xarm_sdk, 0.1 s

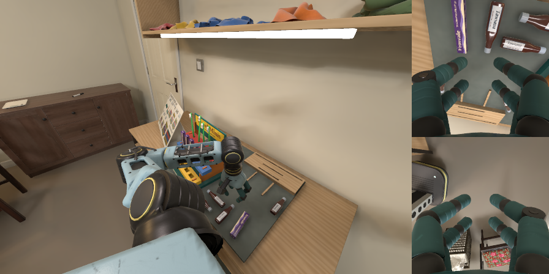R 364 -527 316, 1 -2 -100, 28 -96 2, 24, tips 19 -20 131, 19 20 131, -19 20 131, -19 -20 131. L 308 380 144, 16 -2 -99, -51 85 -10, 33, tips 18 25 131, 19 -25 131, -19 -25 131, -19 25 131. Base. Head 70 34. Camera 81 83 647, 28 78 -56, 94 -34 0
right.set_servo_cartesian([364.0, -526.7, 316.0, 178.9, -0.4, 16.0])
right.set_gripper_position(182)
right.move_thumb(18.7, -20.0, 130.7)
right.move_index(18.6, 20.1, 131.2)
right.move_middle(-18.6, 19.9, 130.9)
right.move_ring(-18.6, -20.3, 130.6)
left.set_servo_cartesian([308.0, 380.3, 143.6, -174.2, 7.2, -148.3])
left.set_gripper_position(255)
left.move_thumb(18.3, 24.9, 131.2)
left.move_index(18.6, -24.7, 131.3)
left.move_middle(-18.6, -25.2, 131.2)
left.move_ring(-18.6, 25.1, 131.0)
base.move(0.0, 0.0, 0.0)
head.move(70.2, 34.1)

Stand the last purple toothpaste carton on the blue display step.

right.set_servo_cartesian([364.2, -526.6, 315.9, 178.9, -0.4, 16.0])
right.set_gripper_position(184)
right.move_index(18.6, 20.2, 131.1)
right.move_ring(-18.6, -20.9, 130.6)
left.set_servo_cartesian([307.8, 335.4, 100.3, -177.1, 2.9, -150.0])
left.set_gripper_position(256)
left.move_index(18.6, -24.9, 131.3)
left.move_middle(-18.6, -25.3, 131.1)
left.move_ring(-18.6, 25.2, 131.0)
